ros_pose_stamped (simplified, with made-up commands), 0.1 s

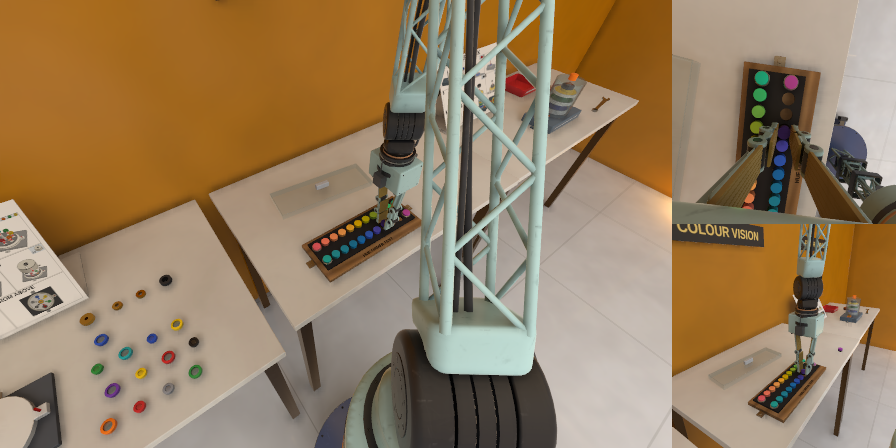R 481 -338 918, 0 0 -100, -100 0 0, 23. Camera 43 165 1645, 53 -38 -76, -58 -81 0
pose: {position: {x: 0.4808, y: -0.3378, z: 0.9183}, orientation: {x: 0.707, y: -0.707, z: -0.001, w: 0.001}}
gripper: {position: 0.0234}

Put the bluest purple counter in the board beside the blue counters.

pose: {position: {x: 0.4802, y: -0.3386, z: 0.9163}, orientation: {x: 0.707, y: -0.707, z: -0.001, w: 0.001}}
gripper: {position: 0.0000}
